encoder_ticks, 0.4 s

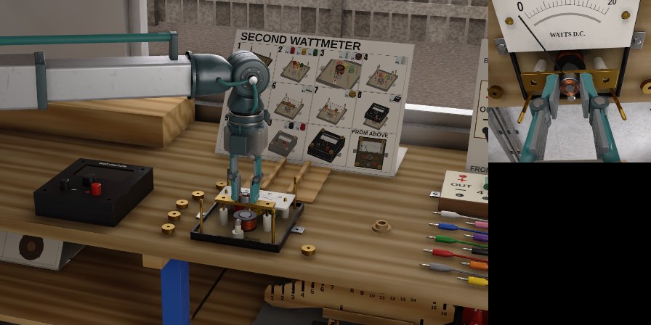R joints -28 88 223 223 0 -88 -57, 847 428 80, 0 -1 -100, 100 -8 0, 23. Torso joints 607. Base. Camera 1167 -916 702, -22 90 -38, 97 24 1
1726,3051,223,223,2044,1043,1395,23,607,0,0,2048

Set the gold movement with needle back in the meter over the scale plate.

1726,3039,223,223,2044,1055,1395,10,607,0,0,2048
